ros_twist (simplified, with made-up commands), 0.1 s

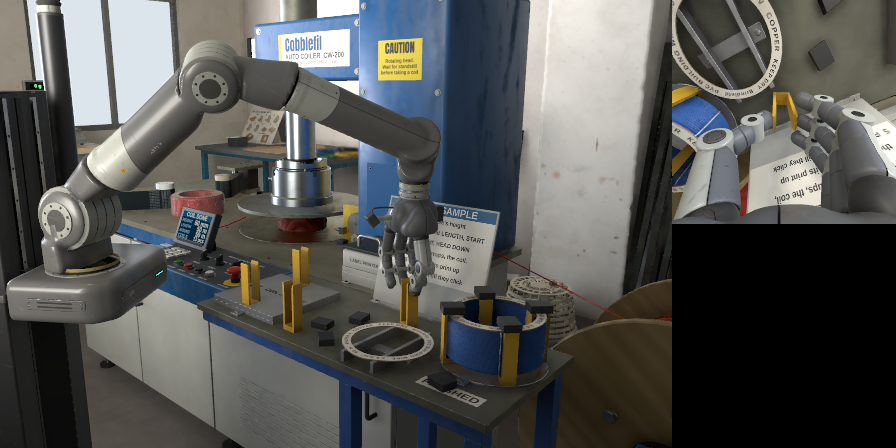R 692 117 103, -3 5 -100, -46 88 6, 28, tips 0 -26 175, 30 22 177, 0 25 178, -30 22 177. Base. Camera 712 -1057 496, -14 96 -23, 99 14 -1

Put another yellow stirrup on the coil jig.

twist: {linear: {x: 0.000, y: 0.000, z: 0.000}, angular: {x: 0.00, y: 0.00, z: 0.00}}
gripper: {position: 0.013}
thumb: {thumb_x: 0.000, thumb_y: 0.012, thumb_z: -0.005}
index: {index_x: 0.000, index_y: -0.014, index_z: -0.005}
middle: {middle_x: 0.000, middle_y: -0.011, middle_z: -0.005}
ring: {ring_x: 0.000, ring_y: -0.014, ring_z: -0.006}
cmd_vel: {linear: {x: 0.000, y: 0.000}, angular: {z: 0.00}}
